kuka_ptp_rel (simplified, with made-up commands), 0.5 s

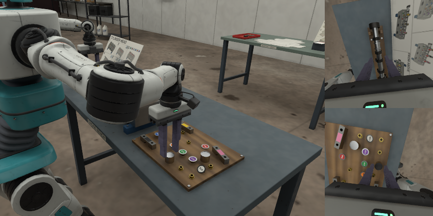R joints 110 97 -123 124 -99 81 -53, 302 -430 44, 0 0 -100, -99 15 0, 38. L joints 92 58 -98 91 -89 84 -65, 494 345 85, 0 0 -100, 99 -15 0, 45. Torso joints 358. Base. Camera -178 -865 504, 65 63 -43, 70 -71 1

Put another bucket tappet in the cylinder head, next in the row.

R: PTP_REL {A1 -1.51, A2 -0.31, A3 -1.17, A4 -0.82, A5 -0.93, A6 -2.83, A7 -0.27}
